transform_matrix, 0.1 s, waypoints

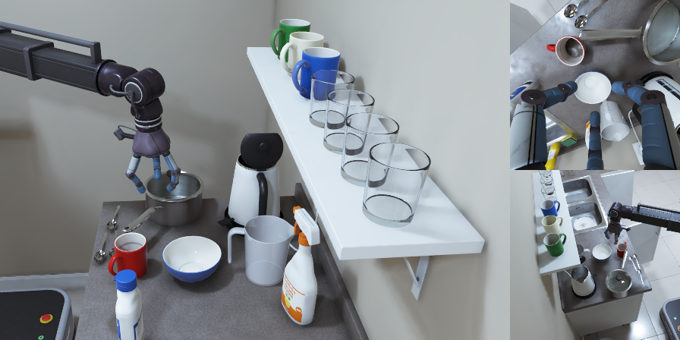R 682 -438 1160, 7 1 -100, 88 47 7, 59, tips 0 -38 147, 32 19 147, -32 19 147. Camera 728 -1515 1801, 16 86 -49, 99 -15 6
matrix: -0.468 0.881 0.073 0.682 0.884 0.468 0.014 -0.438 -0.022 0.071 -0.997 1.160; gripper: 0.059; thumb: 0.000 -0.038 0.147; index: 0.032 0.019 0.147; middle: -0.032 0.019 0.147

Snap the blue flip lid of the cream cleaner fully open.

matrix: -0.292 0.952 0.087 0.670 0.956 0.293 0.003 -0.523 -0.023 0.084 -0.996 1.160; gripper: 0.060; thumb: 0.000 -0.039 0.147; index: 0.033 0.019 0.147; middle: -0.033 0.019 0.147
